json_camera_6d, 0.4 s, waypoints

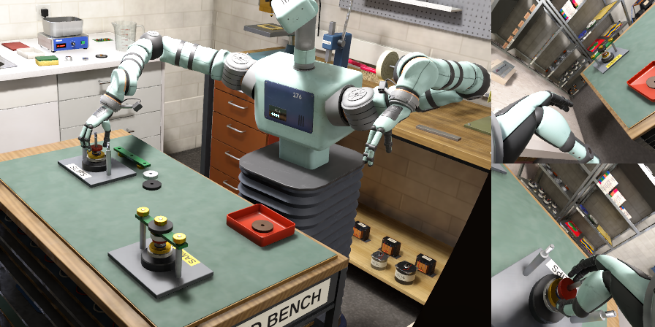R -435 -53 1741, -8 92 39, -74 20 -65, 41, tips 12 14 104, 20 67 105, 5 67 105. L 296 -20 1326, -7 92 40, 64 -26 72, 81, tips 13 10 103, 18 -89 104, 3 -90 105. Camera 767, 7 -92 -40
{"right": {"position": [-0.435, -0.053, 1.741], "rotation": [0.672, 0.339, -0.658, -0.736, 0.205, -0.646], "gripper": 0.041, "thumb": [0.012, 0.014, 0.104], "index": [0.020, 0.067, 0.105], "middle": [0.005, 0.067, 0.105]}, "left": {"position": [0.296, -0.020, 1.326], "rotation": [-0.762, -0.307, 0.571, 0.644, -0.261, 0.719], "gripper": 0.081, "thumb": [0.013, 0.010, 0.103], "index": [0.018, -0.089, 0.104], "middle": [0.003, -0.090, 0.105]}}

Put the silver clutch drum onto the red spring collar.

{"right": {"position": [-0.435, -0.056, 1.739], "rotation": [0.672, 0.340, -0.658, -0.736, 0.204, -0.646], "gripper": 0.045, "thumb": [0.012, 0.011, 0.104], "index": [0.020, 0.068, 0.105], "middle": [0.005, 0.069, 0.105]}, "left": {"position": [0.296, -0.020, 1.326], "rotation": [-0.762, -0.306, 0.570, 0.644, -0.261, 0.719], "gripper": 0.081, "thumb": [0.013, 0.010, 0.103], "index": [0.018, -0.089, 0.104], "middle": [0.003, -0.090, 0.105]}}
